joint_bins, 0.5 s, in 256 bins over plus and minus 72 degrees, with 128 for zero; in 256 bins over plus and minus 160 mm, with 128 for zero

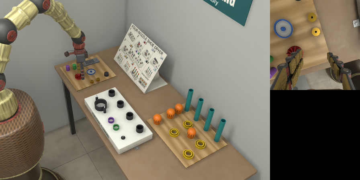R joints -41 36 31 81 -1 32 44, 486 398 845, -1 -2 -100, -2 -100 2, 64. Torso joints 295. Base. Camera 301 -1140 2144, 25 68 -69, 95 -31 4

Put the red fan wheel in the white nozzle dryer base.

123 137 125 118 128 132 133 124 128 128 128 128
